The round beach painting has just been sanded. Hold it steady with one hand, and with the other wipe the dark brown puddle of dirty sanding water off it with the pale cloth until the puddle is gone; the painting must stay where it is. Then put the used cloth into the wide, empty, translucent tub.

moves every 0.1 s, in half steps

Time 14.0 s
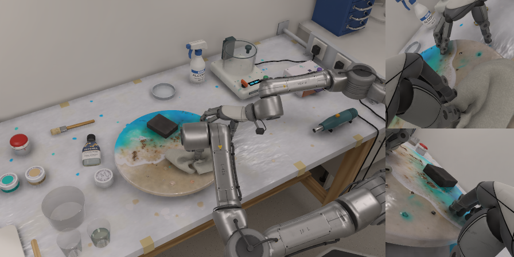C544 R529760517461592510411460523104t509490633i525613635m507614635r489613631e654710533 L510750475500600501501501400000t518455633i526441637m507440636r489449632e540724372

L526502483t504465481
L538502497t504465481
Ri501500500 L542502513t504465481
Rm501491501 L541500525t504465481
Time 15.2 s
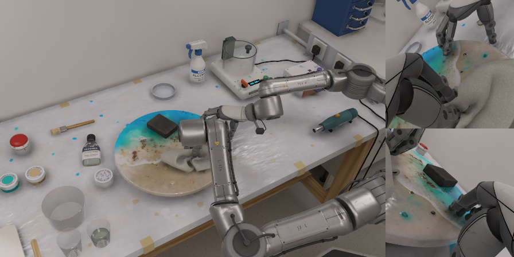C544 R529760517461592510411460523104t509490633i525612635m507614635r489613631e654710533 L508750478500600501501501400000t518455633i526441637m507440636r489449632e539724376

L493502452t504465481
L521502459t504465481
Ri499500500 L543502479t504465481
L560502500t504465481
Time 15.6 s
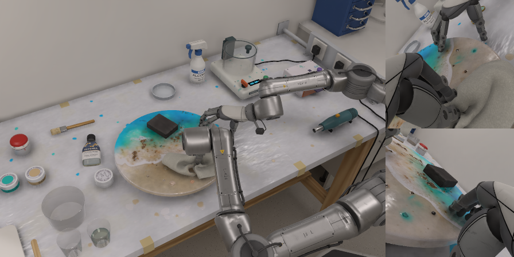C544 R529760516461592510411460523104t509490633i525612635m506613635r489613631e654710533 L513750471499600501501501400000t518455633i526441637m507440636r489449632e542722368

Rm501489501 L565502522t504465481
L557502540t504465481
L537502549t504465481
Rm501488502 L511502548t504465481
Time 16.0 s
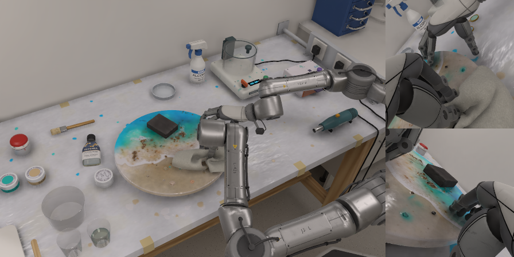C544 R529760516462592509411460523104t509490633i524613635m506614635r489613631e654710533 L522750480500600500501500400000t518455633i526441637m507440636r489449632e540721371

Ri501500500 L483502537t504465481
L459502521t504465481
L444502500t504465481
Rm500487501 L439502476t504465481
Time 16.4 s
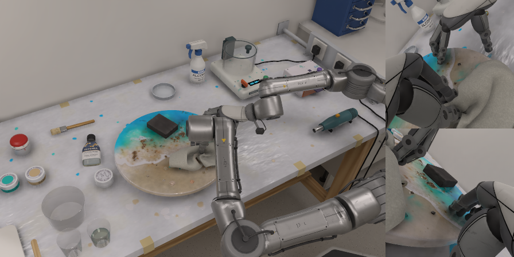C544 R529760517461592510411460523104t509490633i525612635m507613635r489613631e654710533 L512750483500600500501500400000t518455633i526441637m507440636r489449632e538723378

L449500460t504465481
L466500449t504465481
L495502450t504465481
L523502459t504465481
